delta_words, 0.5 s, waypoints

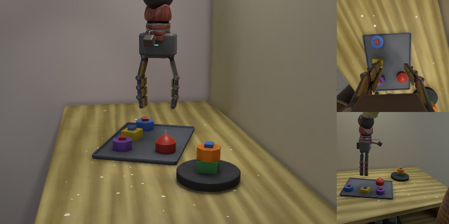R -26 255 1095, 0 100 -1, 98 0 -21, 70. Camera 1228, 0 25 97, 100 0 0

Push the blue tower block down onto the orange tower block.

R left 40 down 34 away 91 tipaway 0
